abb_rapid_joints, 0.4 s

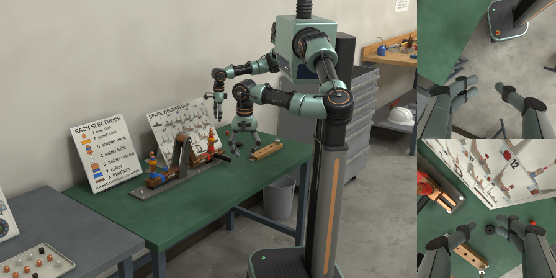R joints -16 52 105 50 -83 98, 357 -449 184, 0 0 -100, 7 -100 0, 34, tips 0 -26 146, 12 25 146, -12 25 146. L joints -12 64 129 64 -96 21, 343 363 315, -1 -2 -100, -97 25 1, 29, tips 0 24 145, 12 -22 146, -12 -22 146. Torso joints 881. Base. Camera 581 1831 940, -7 -93 -36, -100 8 -1
T_ROB_R: MoveAbsJ [-15.8,52.3,104.9,50.1,-83.3,97.6], vmax, fine, tool0;
T_ROB_R: g_MoveTo 34.0;
T_ROB_R: Set_thumb [0.0,-26.1,145.6];
T_ROB_R: Set_index [11.5,24.9,146.1];
T_ROB_R: Set_middle [-11.5,25.0,146.2];
T_ROB_L: MoveAbsJ [-11.7,64.4,129.2,64.1,-96.2,20.6], vmax, fine, tool0;
T_ROB_L: g_MoveTo 29.1;
T_ROB_L: Set_thumb [0.0,23.9,145.1];
T_ROB_L: Set_index [11.5,-22.3,146.5];
T_ROB_L: Set_middle [-11.5,-22.3,146.3];
Set_torso [880.6];
Set_base [0.0,0.0,0.0];

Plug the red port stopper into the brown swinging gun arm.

T_ROB_R: MoveAbsJ [-25.7,60.0,93.5,58.8,-66.1,77.4], vmax, fine, tool0;
T_ROB_R: g_MoveTo 33.8;
T_ROB_R: Set_thumb [0.0,-26.2,145.3];
T_ROB_R: Set_index [11.5,25.0,146.1];
T_ROB_R: Set_middle [-11.5,25.6,146.4];
T_ROB_L: MoveAbsJ [-11.5,64.2,129.1,63.9,-96.4,20.4], vmax, fine, tool0;
T_ROB_L: g_MoveTo 29.2;
T_ROB_L: Set_thumb [0.0,24.2,145.3];
T_ROB_L: Set_index [11.5,-22.8,146.3];
T_ROB_L: Set_middle [-11.5,-22.4,146.2];
Set_base [0.1,0.1,0.0];
